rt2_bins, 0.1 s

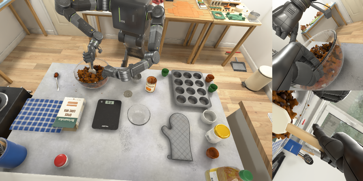R 552 -142 215, 81 -55 -20, 55 83 -3, 0, tips 65 97 77, 23 43 57, 5 44 53, -12 42 46, -29 40 44. L 498 19 103, -11 -40 -91, 24 88 -42, 0, tips 15 -39 124, 19 -54 125, 2 -49 125, -12 -47 122, -28 -50 109. Base. Camera 1067 416 865, -55 -17 -82, -35 94 4

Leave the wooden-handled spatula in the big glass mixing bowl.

0 135 132 146 126 130 141 255 128 128 128 128 128 128 128 128 128 128 128 128 128 128 128 128 128 128 128 128 128 255 128 128 128 128 128 128 128 128 128 128 128 128 128 128 128 128 128 128
